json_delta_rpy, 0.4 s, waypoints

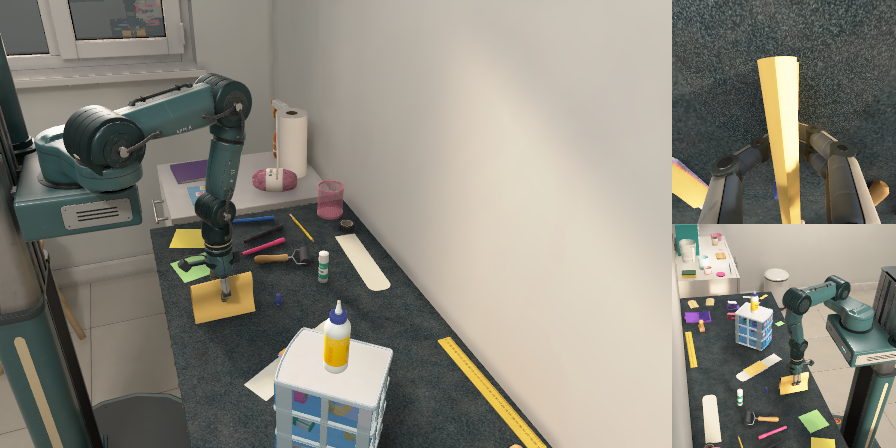R 300 -41 54, 0 0 -100, -6 100 0, 7, tips 0 -10 120, 10 11 121, -10 11 121. Camera 154 -1012 834, 34 78 -52, 93 -37 4

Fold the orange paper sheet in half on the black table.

{"arm": {"position": {"x": 0.6, "y": -0.5, "z": 7.9}, "grip": 0.02, "thumb": {"thumb_x": 0.0, "thumb_y": 3.1, "thumb_z": -0.2}, "index": {"index_x": 0.0, "index_y": -3.4, "index_z": 0.3}, "middle": {"middle_x": 0.0, "middle_y": -3.3, "middle_z": 0.3}}}
